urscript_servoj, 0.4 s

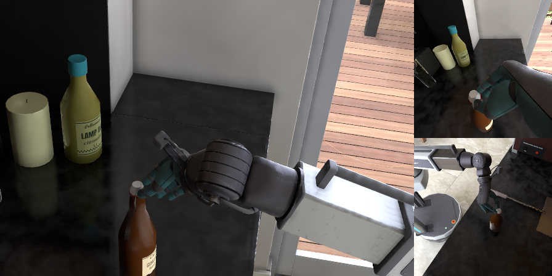R joints 41 108 142 141 78 -66, 516 -556 1147, 49 -46 -74, -77 -63 -12, 13, tips 15 33 122, 21 62 123, 4 61 122, -12 62 120, -28 64 108. Torso joints 603. Camera 918 87 1815, -51 -63 -59, -81 59 7
servoj([0.7085, 1.8910, 0.142, 2.4656, 1.3678, -1.1509])
rq_move(219)
set_thumb([0.015, 0.033, 0.122])
set_index([0.021, 0.062, 0.123])
set_middle([0.004, 0.061, 0.122])
set_ring([-0.012, 0.062, 0.120])
set_little([-0.028, 0.064, 0.108])
set_torso([0.603])

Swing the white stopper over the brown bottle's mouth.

servoj([0.7267, 1.9160, 0.154, 2.4777, 1.3758, -1.1806])
rq_move(221)
set_thumb([0.015, 0.034, 0.122])
set_index([0.021, 0.061, 0.123])
set_middle([0.004, 0.060, 0.123])
